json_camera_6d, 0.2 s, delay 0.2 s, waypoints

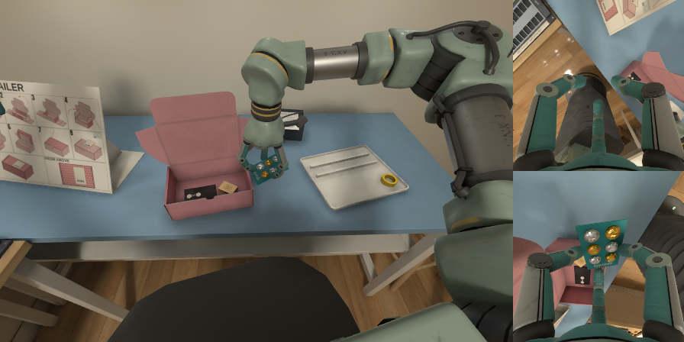R 14 -14 540, -3 68 73, -18 72 -67, 47, tips 0 -33 146, 34 21 146, -19 12 143. L -401 -71 302, -5 57 82, 9 -82 57, 44, tips 0 30 147, 25 -15 147, -26 -15 147. Base. Head -15 46. Camera 513, 0 -70 -72
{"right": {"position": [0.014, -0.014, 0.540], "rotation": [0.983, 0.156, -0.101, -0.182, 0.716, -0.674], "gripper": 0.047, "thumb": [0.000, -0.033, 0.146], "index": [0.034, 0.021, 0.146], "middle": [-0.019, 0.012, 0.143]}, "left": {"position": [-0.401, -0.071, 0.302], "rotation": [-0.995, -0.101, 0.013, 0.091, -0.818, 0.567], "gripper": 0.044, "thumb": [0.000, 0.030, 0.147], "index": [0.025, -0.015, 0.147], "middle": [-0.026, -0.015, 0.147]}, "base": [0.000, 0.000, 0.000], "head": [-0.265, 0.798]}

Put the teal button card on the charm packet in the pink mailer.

{"right": {"position": [-0.074, -0.008, 0.537], "rotation": [0.993, -0.073, 0.088, 0.114, 0.715, -0.690], "gripper": 0.033, "thumb": [0.000, -0.025, 0.144], "index": [0.024, 0.010, 0.143], "middle": [-0.019, 0.011, 0.143]}, "left": {"position": [-0.402, -0.071, 0.302], "rotation": [-0.994, -0.108, 0.014, 0.097, -0.819, 0.566], "gripper": 0.044, "thumb": [0.000, 0.030, 0.147], "index": [0.026, -0.015, 0.147], "middle": [-0.027, -0.015, 0.147]}, "base": [0.000, 0.000, 0.000], "head": [-0.265, 0.798]}
